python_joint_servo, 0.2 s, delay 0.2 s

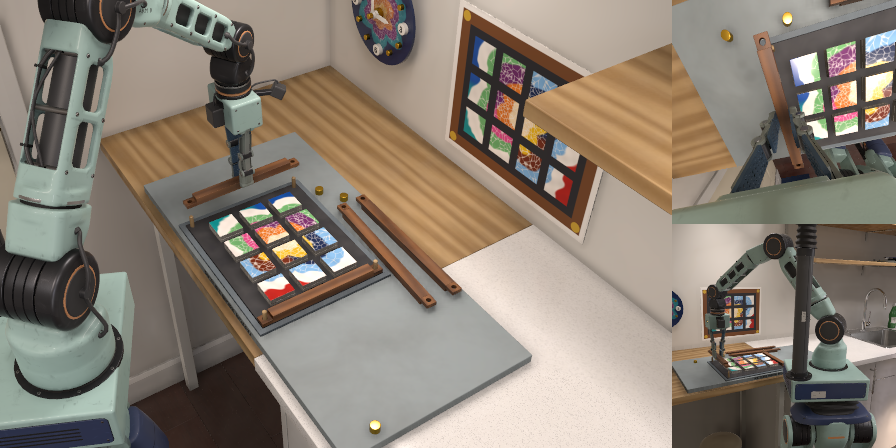R joints -65 32 -8 97 6 51 30, 293 444 102, 0 1 -100, 43 -90 -1, 19. Torso joints 419. Base. Camera 305 -756 1000, 11 75 -65, 99 -14 0
arm.servo_j([-1.141, 0.556, -0.143, 1.687, 0.100, 0.896, 0.516])
arm.gripper.move(0.019)
torso.move(0.419)
base.move(0.000, 0.000, 0.000)

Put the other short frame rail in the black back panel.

arm.servo_j([-1.136, 0.571, -0.142, 1.722, 0.101, 0.854, 0.517])
arm.gripper.move(0.009)
